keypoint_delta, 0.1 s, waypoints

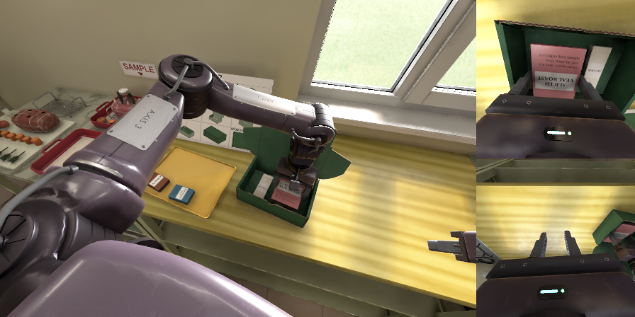R 426 417 120, 6 94 34, -99 0 17, 35. L 172 558 347, -1 100 0, -89 0 45, 89. Base. Head 30 49. Camera 1476, 0 75 66, 100 0 0

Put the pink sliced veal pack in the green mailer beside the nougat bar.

R498500499502499502502500503 L499532500505500500497500503 B500499500 E499500
